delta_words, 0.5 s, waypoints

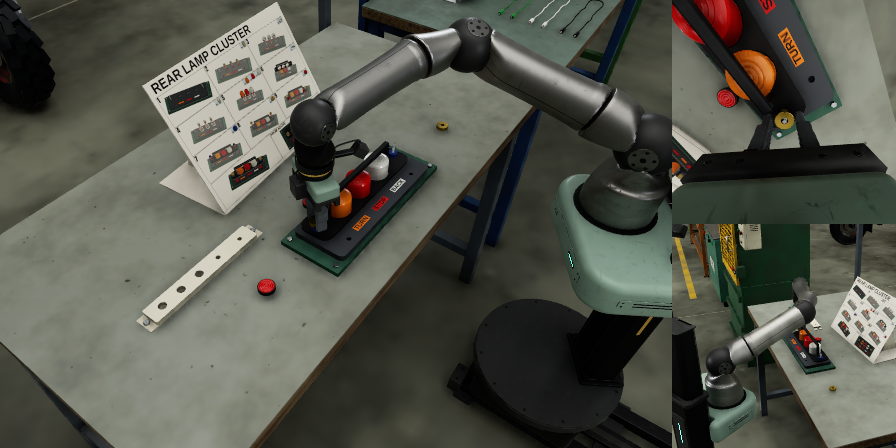R -33 746 725, 0 100 0, 44 0 -90, 33. Base. Camera 810, 0 73 69, 100 -1 0

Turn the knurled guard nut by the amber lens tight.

R down 4 cw 4 close 16 B500500499
